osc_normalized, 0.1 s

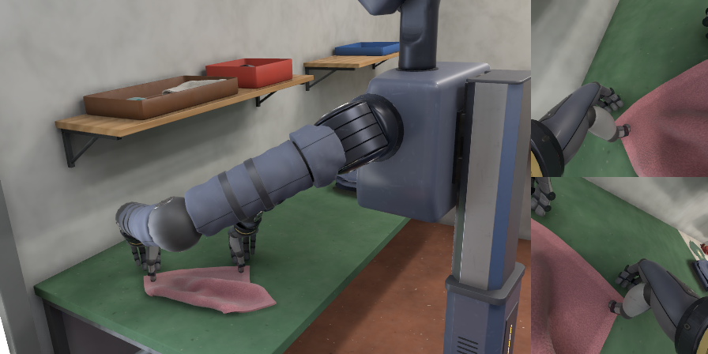R 462 115 16, 0 0 -100, 80 -60 0, 37, tips 15 21 124, 21 73 125, 4 73 125, -13 74 122, -28 76 109. L 618 270 16, 0 1 -100, -71 70 0, 38, tips 15 -20 124, 21 -73 125, 4 -73 125, -12 -74 122, -27 -76 109. Base. Camera -365 957 647, 62 -72 -32, -77 -63 -5

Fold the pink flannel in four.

[-0.003, 0.005, 0.001, 0.000, 0.000, 0.000, 0.33, 0.004, 0.038, -0.007, 0.000, -0.024, -0.003, 0.000, -0.009, -0.003, 0.000, -0.018, 0.000, 0.000, -0.018, 0.000, -0.002, 0.001, 0.002, 0.000, 0.000, 0.000, 0.32, 0.003, -0.043, -0.010, 0.000, 0.021, -0.003, 0.005, 0.009, -0.003, 0.000, 0.016, 0.000, 0.000, 0.015, 0.000, 0.000, 0.000, 0.000]
